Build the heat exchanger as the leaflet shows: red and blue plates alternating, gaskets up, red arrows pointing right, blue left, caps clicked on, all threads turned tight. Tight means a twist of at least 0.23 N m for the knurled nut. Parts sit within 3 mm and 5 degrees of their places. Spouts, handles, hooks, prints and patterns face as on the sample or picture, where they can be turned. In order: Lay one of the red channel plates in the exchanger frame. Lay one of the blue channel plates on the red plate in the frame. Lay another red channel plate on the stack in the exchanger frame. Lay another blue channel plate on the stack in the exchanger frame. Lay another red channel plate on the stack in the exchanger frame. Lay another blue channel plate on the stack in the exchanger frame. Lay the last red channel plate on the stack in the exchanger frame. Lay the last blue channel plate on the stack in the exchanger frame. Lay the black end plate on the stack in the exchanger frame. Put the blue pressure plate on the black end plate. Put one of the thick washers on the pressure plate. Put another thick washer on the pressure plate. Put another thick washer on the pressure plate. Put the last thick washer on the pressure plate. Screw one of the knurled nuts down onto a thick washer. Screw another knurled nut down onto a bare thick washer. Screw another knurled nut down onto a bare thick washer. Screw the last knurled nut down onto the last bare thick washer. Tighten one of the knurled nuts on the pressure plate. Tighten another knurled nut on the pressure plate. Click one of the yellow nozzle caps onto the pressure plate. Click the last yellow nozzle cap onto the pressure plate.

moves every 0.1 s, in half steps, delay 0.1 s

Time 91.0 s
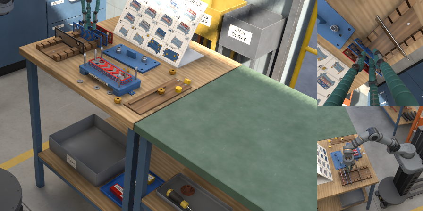C534 R441711713500600499432499427028e408605676

R490508526
R497502510
hold
hold
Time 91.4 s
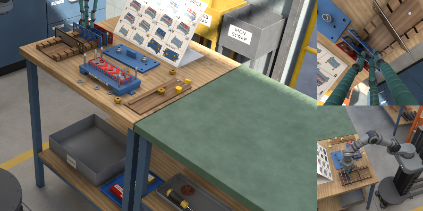C534 R439712718500600499432500427028e406608681

hold
hold
R502506499
R504512499
R504522501502500501500
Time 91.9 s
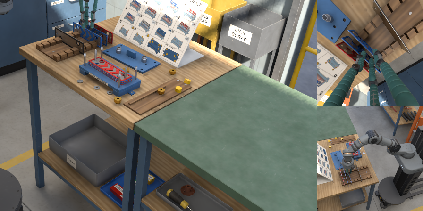C534 R439713718500600500432500427028e406608681

R502530501
R500528500
R499518502
R500508500
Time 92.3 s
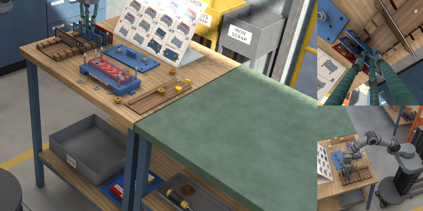C534 R439719718500600500432500427028e408611682

hold
hold
R500500500500500500472
hold
hold
